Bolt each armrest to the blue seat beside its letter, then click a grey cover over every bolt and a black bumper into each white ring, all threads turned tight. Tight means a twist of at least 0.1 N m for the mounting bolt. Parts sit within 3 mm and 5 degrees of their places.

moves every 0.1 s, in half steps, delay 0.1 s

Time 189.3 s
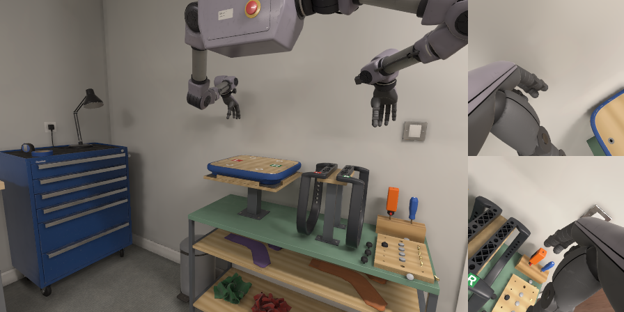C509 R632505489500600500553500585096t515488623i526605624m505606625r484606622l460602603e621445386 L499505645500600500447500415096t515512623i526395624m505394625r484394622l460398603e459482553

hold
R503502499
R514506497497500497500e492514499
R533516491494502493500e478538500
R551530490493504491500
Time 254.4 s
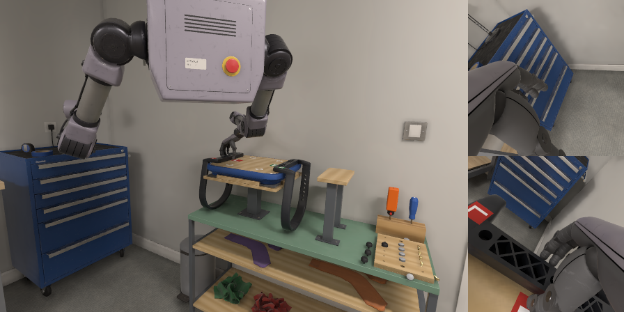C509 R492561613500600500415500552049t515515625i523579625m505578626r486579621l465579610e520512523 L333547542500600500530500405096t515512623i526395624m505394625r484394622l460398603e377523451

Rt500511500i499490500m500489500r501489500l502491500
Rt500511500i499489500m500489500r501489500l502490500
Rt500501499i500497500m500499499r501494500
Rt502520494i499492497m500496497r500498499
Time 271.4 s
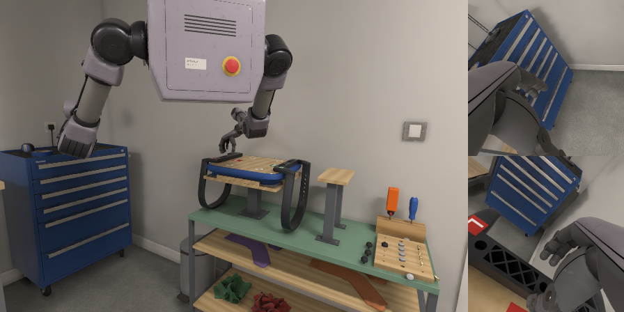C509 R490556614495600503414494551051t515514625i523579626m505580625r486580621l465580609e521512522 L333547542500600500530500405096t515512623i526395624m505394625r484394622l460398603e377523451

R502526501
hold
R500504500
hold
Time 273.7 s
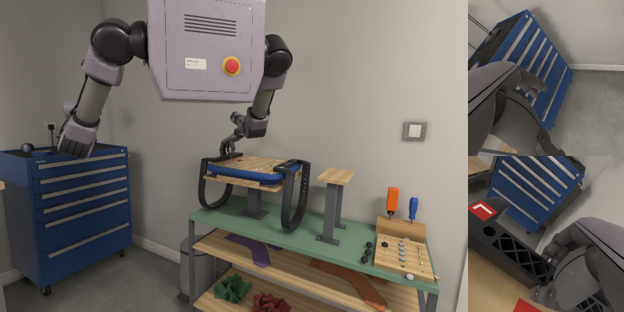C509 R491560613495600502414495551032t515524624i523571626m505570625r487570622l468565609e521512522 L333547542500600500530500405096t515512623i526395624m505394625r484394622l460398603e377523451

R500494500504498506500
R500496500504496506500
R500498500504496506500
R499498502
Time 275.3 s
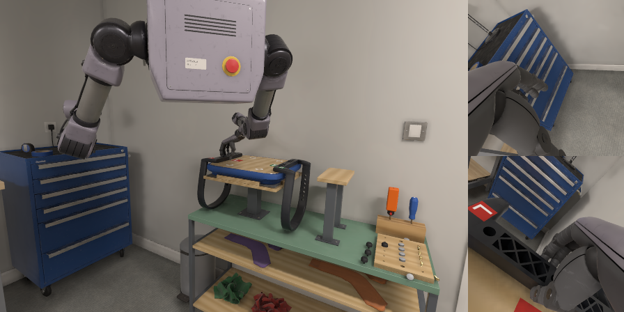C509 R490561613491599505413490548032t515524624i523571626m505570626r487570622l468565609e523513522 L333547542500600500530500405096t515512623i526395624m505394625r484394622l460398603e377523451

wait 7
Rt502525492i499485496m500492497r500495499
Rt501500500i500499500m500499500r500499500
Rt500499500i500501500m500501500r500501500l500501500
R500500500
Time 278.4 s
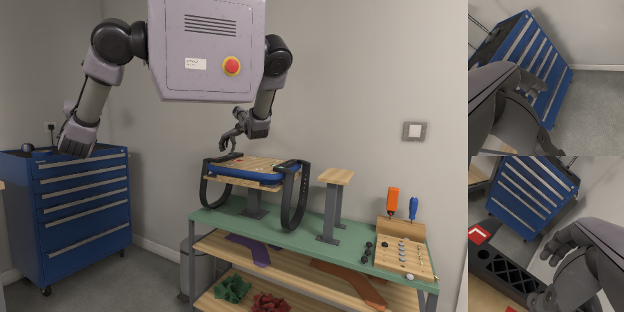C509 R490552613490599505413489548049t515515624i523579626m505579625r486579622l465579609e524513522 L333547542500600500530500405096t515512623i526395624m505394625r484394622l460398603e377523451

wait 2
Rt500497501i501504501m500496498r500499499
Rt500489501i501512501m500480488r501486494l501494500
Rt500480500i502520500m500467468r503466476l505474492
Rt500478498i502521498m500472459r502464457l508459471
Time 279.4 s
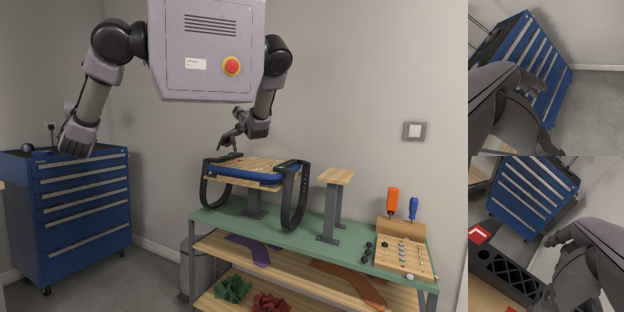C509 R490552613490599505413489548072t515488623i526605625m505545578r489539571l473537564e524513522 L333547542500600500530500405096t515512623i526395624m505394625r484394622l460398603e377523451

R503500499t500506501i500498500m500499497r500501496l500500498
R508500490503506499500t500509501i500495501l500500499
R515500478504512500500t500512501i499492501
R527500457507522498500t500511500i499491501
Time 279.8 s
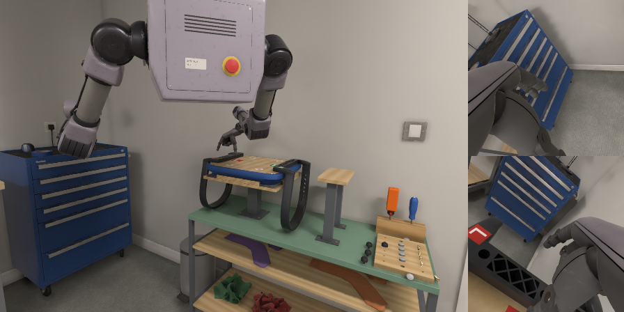C509 R491552612491599507414489550063t515495624i525601625m505543574r489540567l473537560e525517518 L333546542500600500530500405096t515512623i526395624m505394625r484394622l460398603e377523451

R536496441510530497500t500511494i499490500
R542494430513534499500t500511490i499490496
R544494425515536501500t500510486i499490491
R545494421513536501500t500510489i499490487
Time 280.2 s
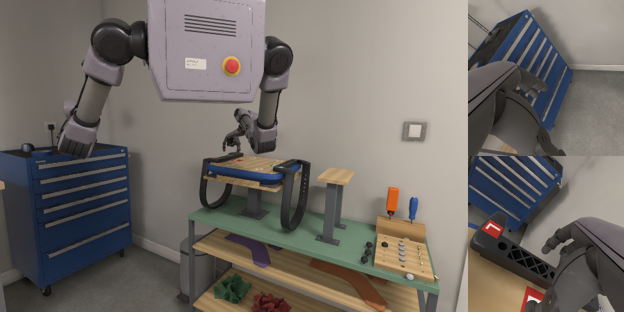C509 R499551600494598516427485566040t515510617i524587624m505543574r489540566l473537560e533531498 L333546542500600500530500405096t515512623i526395624m505394625r484394622l460398603e377523451

R546494419513536501500t500509494i499491488
R547494417515536501500t500504498i499491493
R550494414515536501500t500503499i500496497
R550494414515536501500i500497499
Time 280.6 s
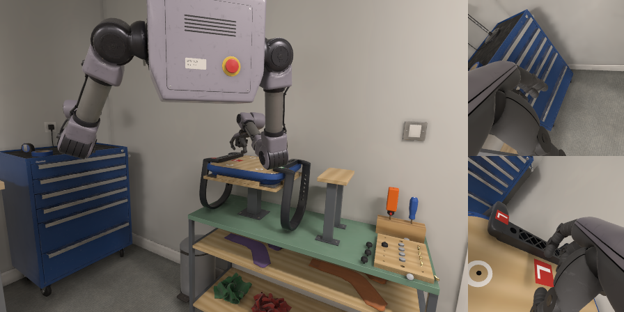C509 R510549583499596527447477581025t515519609i523575610m505543574r489540566l473537560e539538475 L333546542500600500530500405096t515512623i526395624m505394625r484394622l460398603e377523451

R553494413514538503500t500502499
R554494411512538502500t500505499i499495498m500500498r500500498l500500499
R554494409512536502500t500501500i500499500m500500499r500500499
R552494409512536502500t500504499i499495498m500500498r500500498l500500499
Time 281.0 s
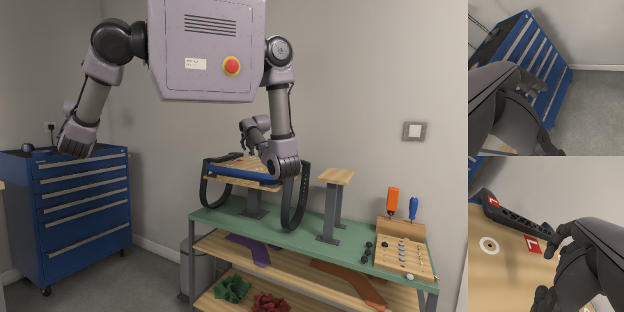C509 R521547565505593536471467590020t515523608i523571609m505544573r489540565l473537559e543539450 L333547542500600500530500405096t515512623i526395624m505394625r484394622l460398603e377523451

R554494405512538502500t500498501i500501501m500500501r500500501l500500501
R555496403510538502500l500500501
R555500401508536501500
R553506402506536500500
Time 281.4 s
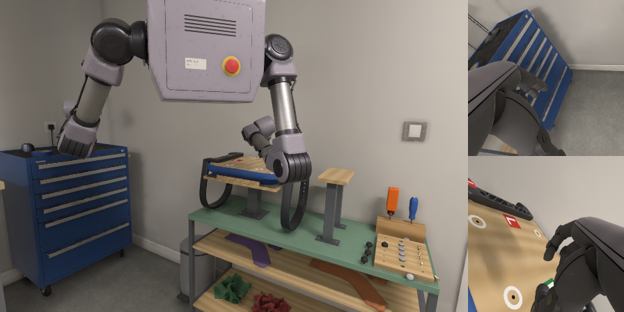C509 R533546545513590541496459591021t515522609i523571609m505543574r489540566l473537560e543532424 L333547542500600500530500405096t515512623i526395624m505394625r484394622l460398603e377523451

R552514400502536501500
R547522400497532503500
R546528404494530504500
R542538407491528507500
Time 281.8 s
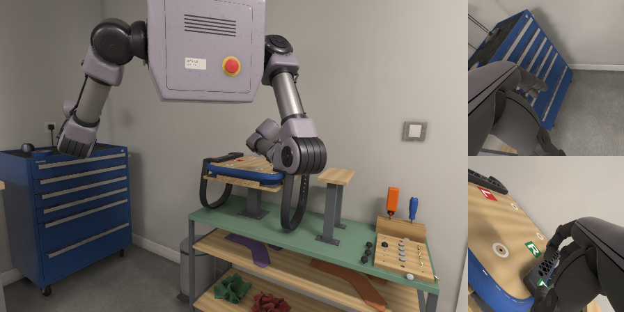C509 R544548524521590537519459589022t515521609i523572610m505543574r489540566l473537560e546518403 L333546542500600500530500405096t515512623i526395624m505394625r484394622l460398603e377523451

R537548409490526509500
R534566419487524510500
R530582434487522512500
R524594449486520514500
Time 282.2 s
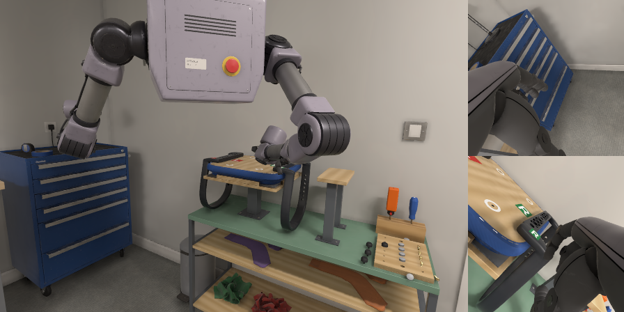C509 R552560506521594525537468587022t515521609i523572610m505543574r489540566l473537560e552507394 L333547542500600500530500405096t515512623i526395624m505394625r484394622l460398603e377523451

R521600457486518514500
R517606462486516514500
R515604467489516513500
R514608469489516513500
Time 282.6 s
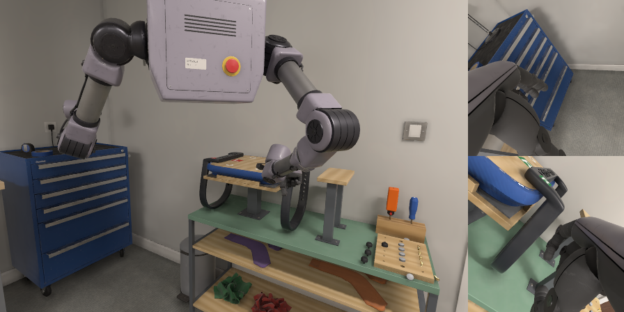C509 R556582496514598514551481584022t515521609i523572610m505543574r489540566l473537560e555508397 L333547542500600500530500405096t515512623i526395624m505394625r484394622l460398603e377523451

R513606471489514513500
R516608470488514515500
R515604472488514515500
R514590475489514511500
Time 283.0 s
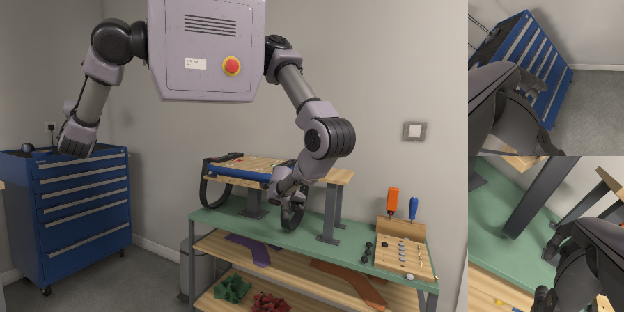C509 R559605490505600505561493579022t515521609i523572610m505543574r489540566l473537560e555514403 L333547542500600500530500405096t515512623i526395624m505394625r484394622l460398603e377523451

R509566482493510508500
R504538489496506505500
hold
hold
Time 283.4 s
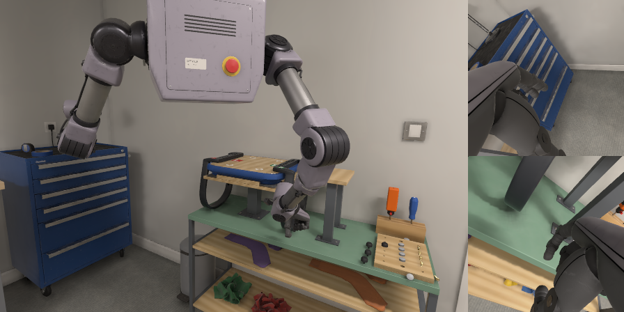C509 R560617486500600500566499575022t515521609i523572610m505543574r489540566l473537560e555517406 L333547542500600500530500405096t515512623i526395624m505394625r484394622l460398603e377523451

hold
hold
hold
B496496502
B489490507
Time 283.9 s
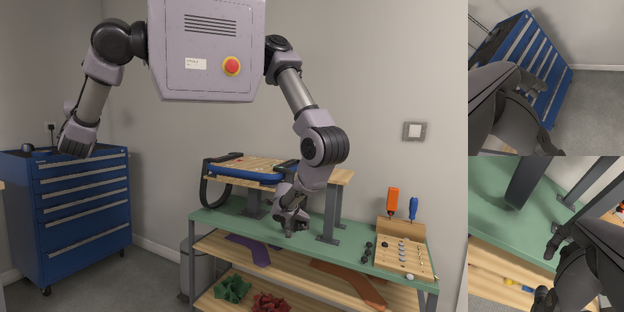C509 R560617486500600500566500575022t515521609i523572610m505543574r489540566l473537560e555517406 L333546542500600500530501405096t515512623i526395624m505394625r484394622l460398603e377523451

B480482512
R506500496 B473475517
B466468521
B460462525
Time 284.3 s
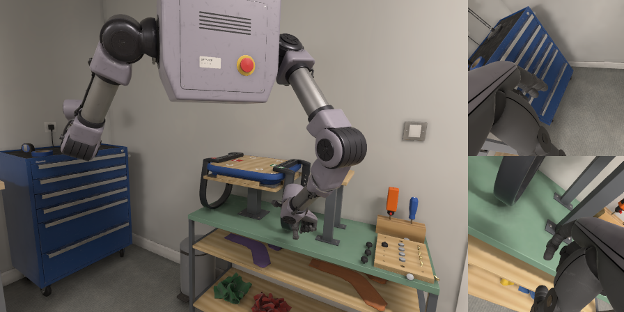C509 R570617483500600500563499578022t515521609i523572610m505543574r489540566l473537560e569517402 L340546528500600500534500406096t515512623i526395624m505394625r484394622l460398603e389523439

B455457528
B453455529
B451452531
B450451532
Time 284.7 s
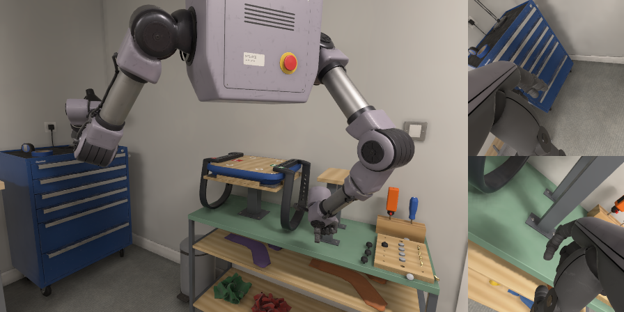C509 R590617478500600500556499583022t515521609i523572610m505543574r489540566l473537560e595517397 L357546503500600500542501409096t515512623i526395624m505394625r484394622l460398603e412523419

B450452532
B452454530
B456458527
B461462525
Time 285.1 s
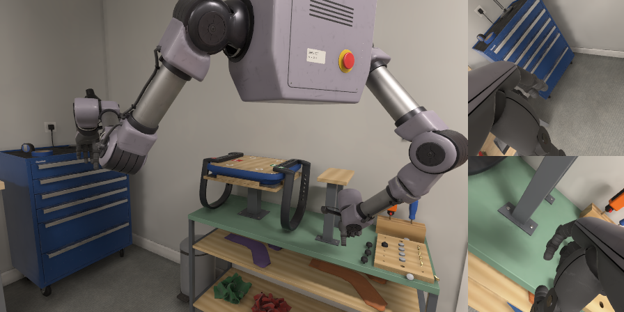C509 R611617474501600500548499588022t515521609i523572610m505543574r489540566l473537560e623517395 L376547479500600500550500413096t515512623i526395624m505394625r484394622l460398603e439523400

B466467522
B472474518
B480482512
B488489507
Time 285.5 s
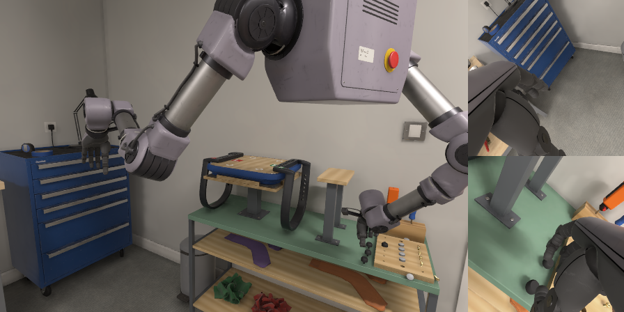C509 R623617473500600500543500590022t515521609i523572610m505543574r489540566l473537560e639517394 L389547465500600500555500416096t515512623i526395624m505394625r484394622l460398603e456523390

hold
hold
hold
hold
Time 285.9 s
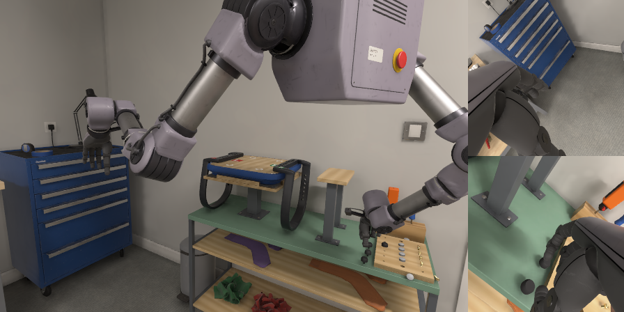C509 R624617473500600500543500590022t515521609i523572610m505543574r489540566l473537560e641517394 L389546464500600500555501417096t515512623i526395624m505394625r484394622l460398603e457523389

hold
hold
hold
R501512498
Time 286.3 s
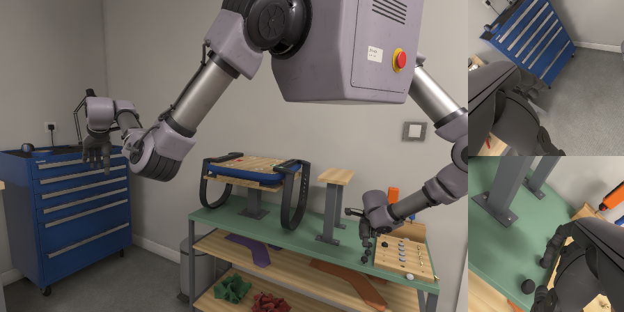C509 R624617473500600500543499590022t515521609i523572610m505543574r489540566l473537560e641517394 L390546464500600500555500417096t515512623i526395624m505394625r484394622l460398603e457523389

R503528497
R503546499
R502554501
R503550499
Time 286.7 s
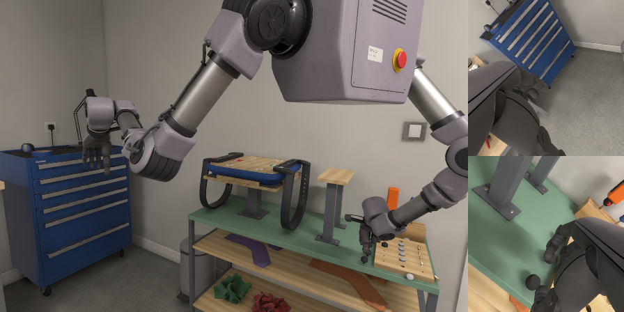C509 R624625473500600500543499590022t515521609i523572610m505543574r489540566l473537560e639521398 L390547464500600500555500417096t515512623i526395624m505394625r484394622l460398603e457523389

R503538499
R501520498
hold
hold
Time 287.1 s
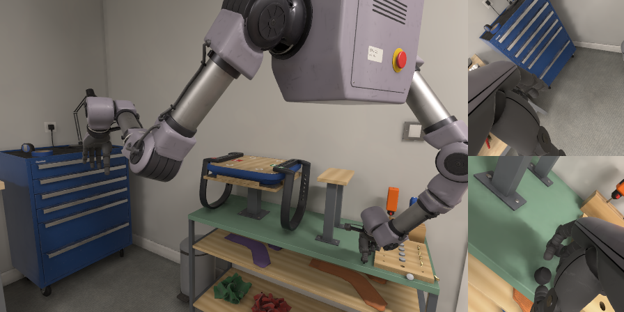C509 R625631473500600500543499590022t515521609i523572610m505543574r489540566l473537560e637523401 L390547464500600500555500417096t515512623i526395624m505394625r484394622l460398603e457523389

hold
R512510507500502500500
R522522511499502502500
R519526512
R509524504
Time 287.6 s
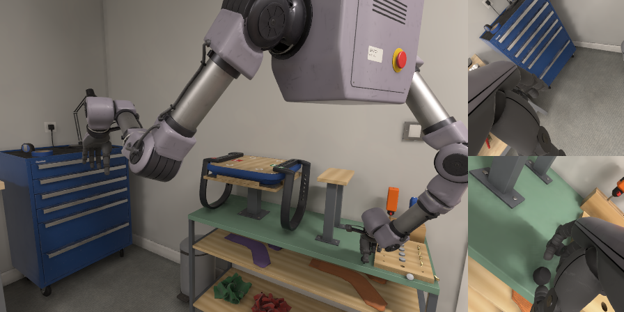C509 R627633474500600500544500590022t515521609i523572610m505543574r489540566l473537560e638524404 L390547464500600500555500417096t515512623i526395624m505394625r484394622l460398603e457523389

R500516500
hold
hold
Rt500502500i500498500
